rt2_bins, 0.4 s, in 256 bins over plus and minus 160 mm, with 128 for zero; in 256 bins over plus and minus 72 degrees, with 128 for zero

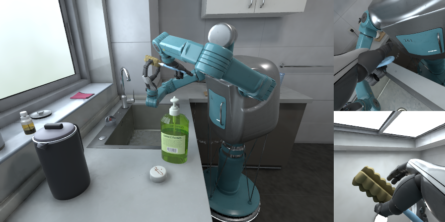R 488 -118 568, -50 -15 85, 68 55 49, 63, tips 15 8 124, 21 87 125, 4 87 125. L 387 20 485, -4 8 -100, 66 75 3, 0, tips 65 -96 79, 23 -44 60, 5 -43 55. Base. Camera 624 828 695, -19 -90 -39, -98 22 -1

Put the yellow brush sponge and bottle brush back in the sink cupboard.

0 122 127 137 128 128 128 124 128 132 128 128 123 128 128 123 128 128 128 128 128 128 128 255 128 128 128 128 128 128 128 128 128 128 128 128
